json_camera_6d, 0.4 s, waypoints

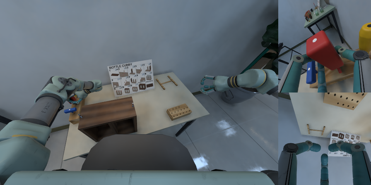R 419 -40 616, -35 8 93, -94 -10 -34, 22, tips 0 -19 132, 16 9 132, -16 9 133. L -525 50 701, -90 43 10, -28 -74 62, 30, tips 0 36 146, 6 -15 140, -6 -15 140. Base. Head 0 49. Camera 730, 0 -66 -75
{"right": {"position": [0.419, -0.040, 0.616], "rotation": [-0.066, 0.992, -0.110, -0.936, -0.099, -0.338], "gripper": 0.022, "thumb": [0.000, -0.019, 0.132], "index": [0.016, 0.009, 0.132], "middle": [-0.016, 0.009, 0.133]}, "left": {"position": [-0.525, 0.050, 0.701], "rotation": [-0.338, -0.524, -0.782, -0.281, -0.737, 0.615], "gripper": 0.030, "thumb": [0.000, 0.036, 0.146], "index": [0.006, -0.015, 0.140], "middle": [-0.006, -0.015, 0.140]}, "base": [0.000, 0.000, 0.000], "head": [0.001, 0.852]}

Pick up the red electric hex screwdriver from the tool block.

{"right": {"position": [0.419, -0.040, 0.616], "rotation": [-0.065, 0.992, -0.110, -0.936, -0.099, -0.338], "gripper": 0.022, "thumb": [0.000, -0.019, 0.132], "index": [0.016, 0.010, 0.132], "middle": [-0.016, 0.009, 0.133]}, "left": {"position": [-0.525, 0.015, 0.661], "rotation": [-0.337, -0.525, -0.782, -0.281, -0.736, 0.615], "gripper": 0.015, "thumb": [0.000, -0.007, 0.124], "index": [-0.001, 0.016, 0.126], "middle": [0.001, 0.015, 0.126]}, "base": [0.000, 0.000, 0.000], "head": [0.002, 0.851]}
